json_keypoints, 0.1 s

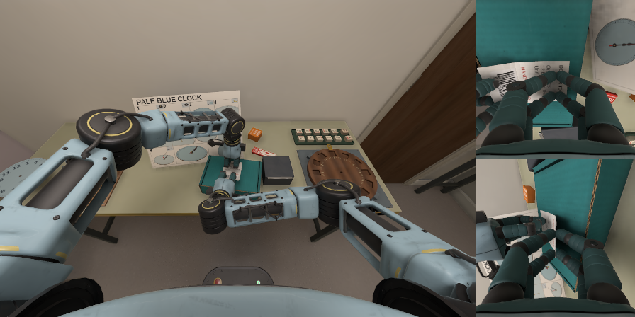R 446 34 926, 81 -13 -57, -56 9 -82, 0, tips 19 -7 131, 19 7 131, -19 7 130, -19 -7 131. L 533 22 909, 0 0 -100, 99 -16 0, 0, tips 19 8 129, 19 -6 128, -19 -7 129, -19 6 129. Base. Head 0 52. Camera 129 0 1462, 61 0 -79, 0 -100 0
{"right": {"points": [348.7, 49.7, 994.1, 451.7, 33.3, 933.8, 440.4, 35.1, 917.4], "thumb": [18.6, -6.6, 130.7], "index": [18.6, 7.5, 130.5], "middle": [-18.6, 7.0, 130.4], "ring": [-18.6, -7.1, 130.5]}, "left": {"points": [532.9, 21.5, 1029.4, 542.8, 20.0, 909.4, 523.0, 23.1, 909.4], "thumb": [18.5, 7.9, 128.7], "index": [18.6, -5.9, 128.2], "middle": [-18.6, -6.8, 128.7], "ring": [-18.6, 6.3, 128.9]}, "base": [0.0, 0.0, 0.000], "head": [0.000, 0.908]}

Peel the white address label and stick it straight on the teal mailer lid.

{"right": {"points": [348.6, 49.9, 994.1, 451.5, 33.5, 933.8, 440.2, 35.2, 917.4], "thumb": [18.6, -5.1, 129.5], "index": [18.6, 4.9, 129.2], "middle": [-18.6, 4.7, 129.4], "ring": [-18.6, -4.9, 129.3]}, "left": {"points": [532.9, 21.6, 1023.8, 542.7, 20.1, 903.8, 522.9, 23.2, 903.8], "thumb": [18.5, 5.0, 128.1], "index": [18.6, 0.2, 126.0], "middle": [-18.6, 0.6, 126.0], "ring": [-18.6, -1.4, 125.8]}, "base": [0.0, -0.1, 0.000], "head": [0.000, 0.905]}
